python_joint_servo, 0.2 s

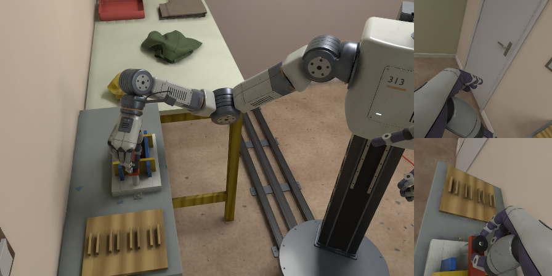R joints 0 48 49 90 61 -96 -37, 394 -636 99, 0 -1 -100, 99 14 0, 18, tips 15 26 124, 15 74 125, 6 44 74, -10 40 66, -21 39 59. L joints 95 25 -70 138 45 -97 148, 434 -48 358, 36 -75 -56, -91 -42 -3, 96, tips 15 12 123, 21 -106 124, 4 -106 125, -13 -107 122, -28 -104 102. Torso joints 697. Base. Camera 1000 -169 811, -71 -29 -64, -39 92 1
right.servo_j([0.000, 0.830, 0.857, 1.570, 1.070, -1.668, -0.650])
right.gripper.move(0.018)
right.move_thumb(0.015, 0.026, 0.124)
right.move_index(0.015, 0.074, 0.125)
right.move_middle(0.006, 0.044, 0.074)
right.move_ring(-0.010, 0.040, 0.066)
right.move_little(-0.021, 0.039, 0.059)
left.servo_j([1.666, 0.439, -1.220, 2.404, 0.787, -1.699, 2.579])
left.gripper.move(0.096)
left.move_thumb(0.015, 0.012, 0.123)
left.move_index(0.021, -0.106, 0.124)
left.move_middle(0.004, -0.106, 0.125)
left.move_ring(-0.013, -0.107, 0.122)
left.move_little(-0.028, -0.104, 0.102)
torso.move(0.697)
base.move(0.000, 0.000, 0.000)

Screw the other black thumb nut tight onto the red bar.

right.servo_j([0.012, 0.836, 0.840, 1.563, 1.068, -1.661, -0.644])
right.gripper.move(0.014)
right.move_thumb(0.015, 0.030, 0.124)
right.move_index(0.015, 0.073, 0.125)
right.move_little(-0.021, 0.040, 0.059)
